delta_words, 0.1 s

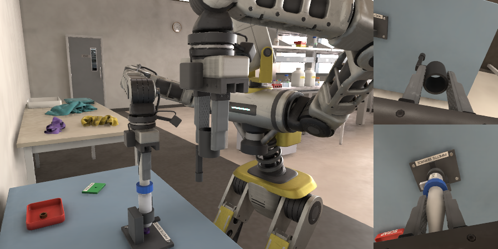R -109 261 646, 0 100 0, 43 0 -90, 25. L 36 104 396, 0 100 0, 49 0 -87, 32. Base. Camera 1208, 0 20 98, 100 0 0

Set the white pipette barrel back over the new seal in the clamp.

R down 5 tipaway 0 close 6 L right 0 close 14 B500500500
